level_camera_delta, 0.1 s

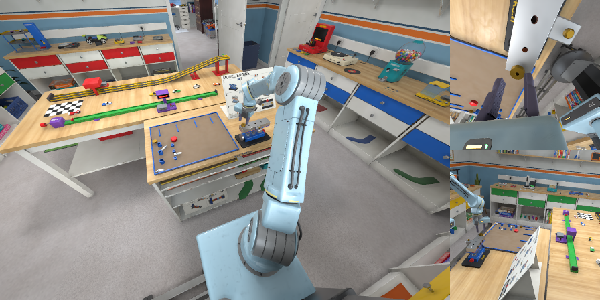R 121 527 681, 0 100 8, 81 5 -58, 35. Base. Camera 695, 0 75 66, 100 0 0

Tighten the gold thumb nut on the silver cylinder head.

R500507498491507500500 B500500500
